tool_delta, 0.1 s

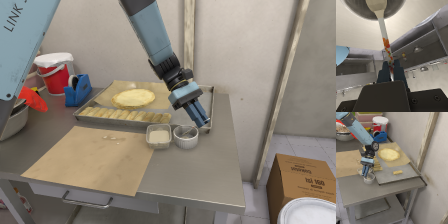R 94 339 521, 51 67 -55, 77 -7 63, 11. Camera 471, -2 50 87, 100 4 0

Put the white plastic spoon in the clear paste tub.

R491499493500504501496
